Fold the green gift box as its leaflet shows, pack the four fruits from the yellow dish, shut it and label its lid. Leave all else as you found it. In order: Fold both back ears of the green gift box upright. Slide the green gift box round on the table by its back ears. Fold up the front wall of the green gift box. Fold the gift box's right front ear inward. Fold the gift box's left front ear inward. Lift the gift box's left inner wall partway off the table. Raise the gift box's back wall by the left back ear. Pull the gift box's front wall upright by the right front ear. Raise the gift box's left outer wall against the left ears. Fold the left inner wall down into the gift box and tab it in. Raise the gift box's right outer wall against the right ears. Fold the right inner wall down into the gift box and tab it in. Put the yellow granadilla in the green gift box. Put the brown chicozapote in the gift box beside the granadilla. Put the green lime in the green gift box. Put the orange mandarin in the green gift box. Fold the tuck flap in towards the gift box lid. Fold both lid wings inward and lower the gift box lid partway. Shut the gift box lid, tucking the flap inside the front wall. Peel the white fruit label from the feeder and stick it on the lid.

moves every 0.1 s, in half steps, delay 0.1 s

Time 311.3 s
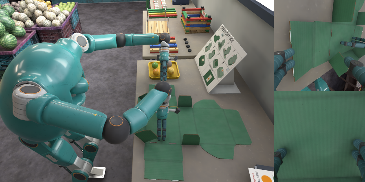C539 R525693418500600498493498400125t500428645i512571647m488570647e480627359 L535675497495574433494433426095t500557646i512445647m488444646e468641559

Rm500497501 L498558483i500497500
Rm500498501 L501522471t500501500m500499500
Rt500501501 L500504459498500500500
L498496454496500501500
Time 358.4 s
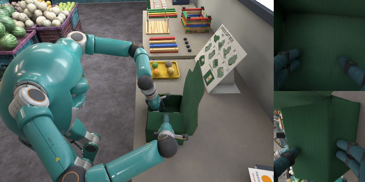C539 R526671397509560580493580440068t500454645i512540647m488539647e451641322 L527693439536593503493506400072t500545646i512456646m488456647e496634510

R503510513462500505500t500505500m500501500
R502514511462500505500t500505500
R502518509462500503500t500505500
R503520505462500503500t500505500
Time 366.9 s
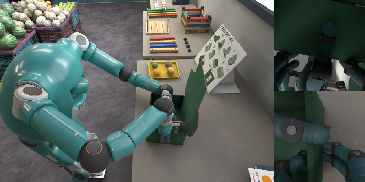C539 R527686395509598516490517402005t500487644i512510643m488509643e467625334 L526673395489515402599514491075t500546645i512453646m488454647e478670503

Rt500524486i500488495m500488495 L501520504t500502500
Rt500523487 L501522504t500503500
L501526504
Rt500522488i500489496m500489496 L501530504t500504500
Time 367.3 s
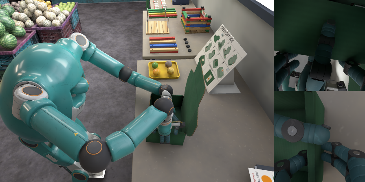C539 R527686395509598516490517402005t500487644i512510643m488509644e467626334 L526674395489515402599513491074t500545645i512453646m488454647e478670503

L501532504t500505500
L501532504
Lt500506500
Lt500507500i500501500
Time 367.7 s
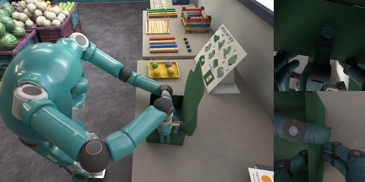C539 R526686395509598516490517402005t500488644i512510644m488510644e467626334 L526674395489514402599511491074t500545645i512453646m488454647e478670503

Rt500520489i500488495m500487494 L503532505
Lt500508500
hold
Rt500521488i500486494m500486494 Lt500508500
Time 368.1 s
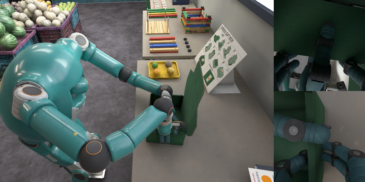C539 R526686395509598516490517402004t500488644i512510644m488509644e467626334 L526674395489514402599511491075t500546646i512453646m488454647e478671503

Rt500517492i500491497m500490497 L503534505t500508500i500501501
Rt500512495i500495499m500494499 L503538505
Rt500509496i500497500m500496499 L503542505t500509500
Rt500507497i500497500m500497499 L503544505t500509499
Rt500505498i500496499
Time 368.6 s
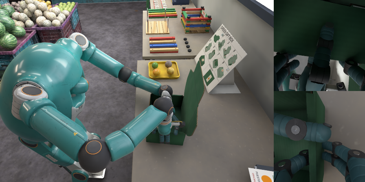C539 R526686395509598517490518402006t500489644i512512646m488511646e467625334 L526674395489514402599511491075t500546646i512453647m488454647e478671502

Rt500504498i500496498 L501544502t500510499i500502500
Ri500497499m500497499
Rt500503498i500498499
Rt500503499m500498499 L503544505t500511499
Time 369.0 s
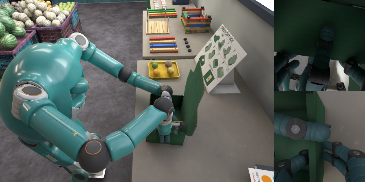C539 R526686395509598517490518402006t500488645i512512646m488511646e467625334 L526675395489514402599511491075t500546646i512453647m488454647e478671502

Ri500499499
Ri500498499m500497499
Li500502499
hold
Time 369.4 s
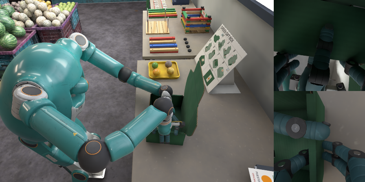C539 R526686395509598517490518402007t500488645i512512645m488511646e467625334 L526675395489514402599511490076t500547645i512453647m488454647e478671502

R504500499 Lt500510499
Li500501500
Ri500498500
R506500499
hold
Li500500501
L505546505
L504548507
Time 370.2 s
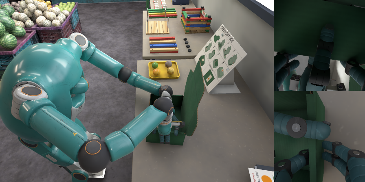C539 R526685395509598517490518402007t500487645i512512646m488511646e467625334 L525675395489514402599511490077t500548645i512454646m488454647e478671502

L504552507t500508500
L504556507
L504560507
L503564507
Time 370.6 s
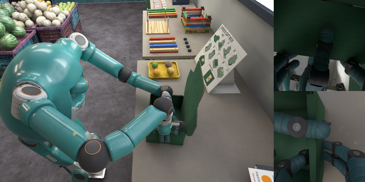C539 R526685395509598517490518402007t500487645i512512646m488511646e467625334 L526675395489514402599510490077t500548646i512453647m488454647e478671502

L503566507
Rt500503499i500497499
hold
R506500499
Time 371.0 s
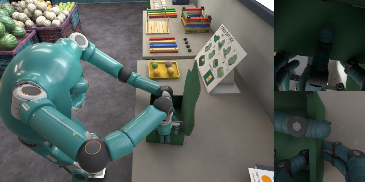C539 R526685395509598517490518402007t500487645i512512646m488511646e467625334 L526675395489513402599510490077t500548646i512452647m488454647e478671502

Lt500508499i500503500
hold
hold
Li500503500
hold
R508502500
Li500503500
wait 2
Rt500502499i500498499m500498499 L503544505505500512500t500511499i500500501m500497500
Rt500501500i500499500m500499500 L503524505t500512499
Rt500498500i500501500m500501500 L505504505506502510500
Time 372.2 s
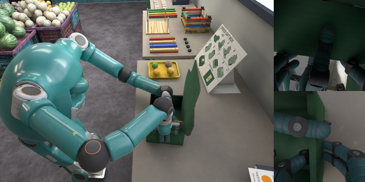C539 R526685395509598517490518402007t500487645i512512646m488511646e467625334 L525675395488514402599511490079t500550645i512454647m488453647e478671502

R506498499t500497500i500503500m500503500 L508486508i500498500
R500478500t500496500i500504500m500504500 L510476529501502506500
R494452501t500493500i500508500m500508500 L507472555499502504500t500500499
R490436500t500485500i500515500m500515500 L508472580t500493501i500499500
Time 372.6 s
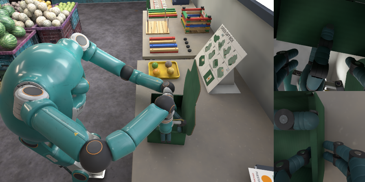C539 R527681395509598517490518402014t500483645i512515646m488515646e467624334 L527671399487516402598515489089t500559645i512452647m488451647e480669505

R488430499t500479500i500521501m500521501e499458496 L511470593t500492501
R489426495m500517501 L512456589
R486426490498500500500i500510500m500511500 L510444580500502500500t500497500e500478551
R486440474489502493500 L508448570503506495500e507472539
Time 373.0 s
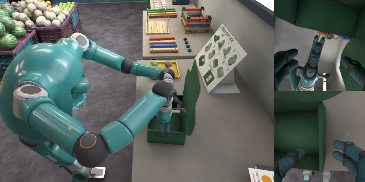C539 R525665394510598517490518402054t500463646i512535647m488535647e466615333 L529661418486516402598515489082t500551646i512452647m488451647e479666518

R486460456481506485500 L507460559509512490500e514466526
R487476443476508480500 L505478548512518482500
R484484439476508478500 L505492538515522479500
R469484439482504473500 L504498534516524477500
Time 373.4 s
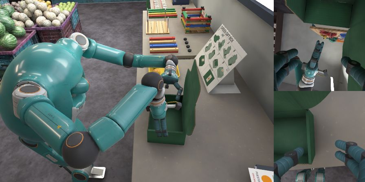C539 R522655384522598502487505401059t500462645i512538647m488538646e462608328 L531653430479524405598507480081t500550645i512452647m488451647e482658525

R458484445490502473500 L504498534516526475500
R469490468496500483500 L502500533518526476500
R488500489 L502500533518524476500
R500504500500500500500 L504502536518524476500
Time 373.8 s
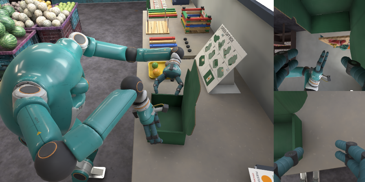C539 R515652375537593495486500401059t500461645i512538647m488538646e450605318 L531653438467540414592493462081t500550645i512452647m488451647e488649524

L504502534518524476500
L502498533516524475500
L500498533516524475500
L503500531518524476500
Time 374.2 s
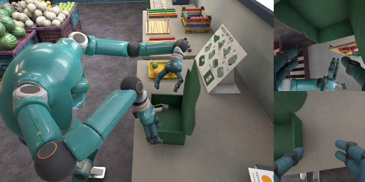C539 R516652375537593495486500401059t500461645i512538647m488538646e450605318 L532652446462557427581482444081t500550645i512452647m488451647e491640524

L503500530518524476500
L503500530516524475500
L501502529516524475500
L500502527517522473500e504466511
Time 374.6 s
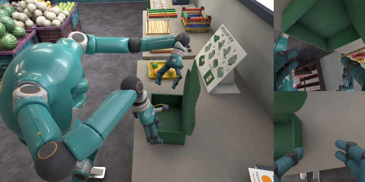C539 R516652375537593495486500401059t500461645i512538647m488538646e450605318 L532652453462572442565476428081t500550645i512452647m488451647e493633523

L500502525517520473500e502464517
L502502525517520471500
L503504523515520471500e498472518
L501502521515522471500e495466521
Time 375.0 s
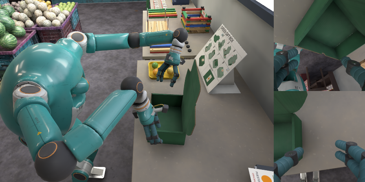C539 R516652375537593495486500401059t500461645i512538647m488538646e450605318 L533653459470585457548474416081t500550645i512452647m488451647e493626526

L501502523517522473500
L501506523517520473500
L501504521515520471500
L501504521515520471500
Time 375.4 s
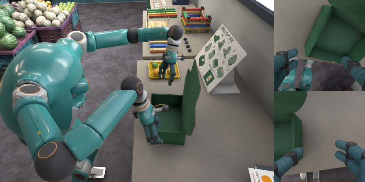C539 R516653375537593495486500401059t500461645i512538647m488538646e450605318 L533654464484595472528477407081t500550645i512452647m488451647e492621530

L501504523515520473500
L501504523515520473500
L501504523517522471500
L501504523517522471500
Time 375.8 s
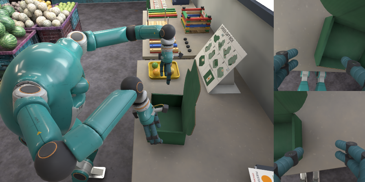C539 R516652375537593495486501401059t500461645i512538647m488538646e450605318 L534655470501599484508484402081t500550645i512452647m488451647e490619535

L501504523515520473500
L501506529515520473500
L503508538515520473500
L505510559512514484500
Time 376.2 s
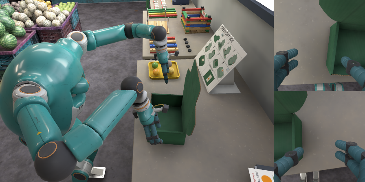C539 R516652375537593495486501401059t500461645i512538647m488538646e450605318 L535656476520598494490496401081t500550645i512452647m488451647e488617540

L506512578509508496500
L509510593506504501500
L510512603506502501500
L511514610506502501500
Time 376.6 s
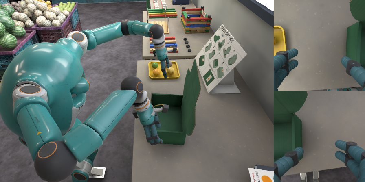C539 R516653375537593495486501401059t500461645i512538647m488538646e450605318 L536658493524597499484502401081t500550645i512452647m488451647e480616551

L509514609507504504500
L511514610507504504500
L512514606505504503500
L511514608505502503500
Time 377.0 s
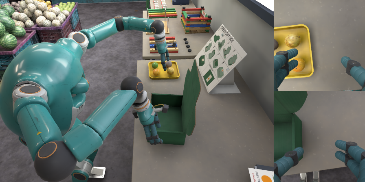C539 R516653375537593495486501401059t500461645i512538647m488538646e450605318 L539661517522598503481507402081t500550645i512452647m488451647e470614562

L511512608505502503500
L511514608505504503500
L510514597506504501500
L506508561
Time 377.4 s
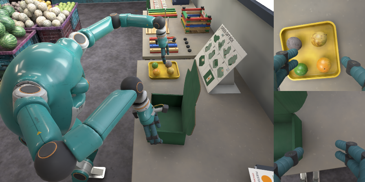C539 R516653375537593495486501401059t500461645i512538647m488538646e450605318 L541664541520598505479510403081t500550645i512452647m488451647e462611567

L501502521502500500500
L500500502
hold
hold
hold
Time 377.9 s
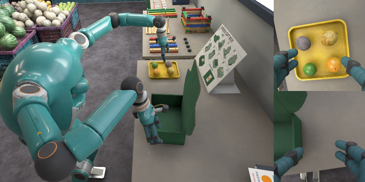C539 R516653375537593495486500401059t500461645i512538647m488538646e450605318 L541664546519598507478511403081t500550645i512452647m488451647e461611568

R498500501 L498500500
R496500501 L498498500
R496500501
hold
hold
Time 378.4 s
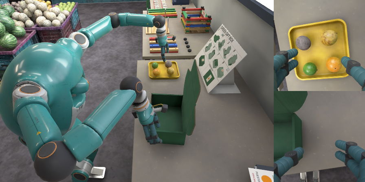C539 R515652375537593495486500401059t500461645i512538647m488538646e450604318 L541664546519598507478511403081t500550645i512452647m488451647e460611569

L508508494504514501500t500504500i500495500m500496500
L518516486506528501500
R500500500 L523520483506532501500
L523520483506532501500
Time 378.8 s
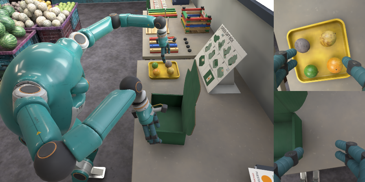C539 R515653375537593495486500401059t500461645i512538647m488538646e450604318 L543666545519598507469513406087t500553645i512448647m488449647e462612567

L521518482506534501500
L521518482506534501500
L521518482506532501500
L520518484506530501500
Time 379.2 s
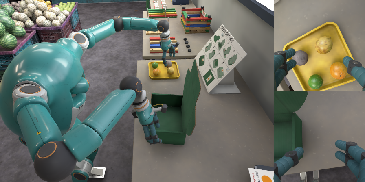C539 R515652375537593495486500401059t500461645i512538647m488538646e450604318 L548670540520598506444516419089t500554645i512447647m488448647e468616563

L513512491504520501500
L505504495
hold
hold
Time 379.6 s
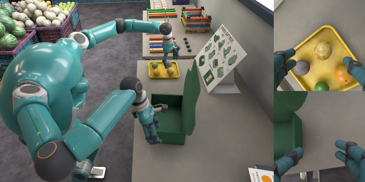C539 R515652375537593495486500401059t500461645i512538647m488538646e450604318 L550672539520598506434518427089t500554645i512447647m488448647e470618562

L500530502t500493500i500503500m500504500
L500558502t500492500
L500568502t500494500i500504500m500505500
L502562500t500499500i500504500m500505500
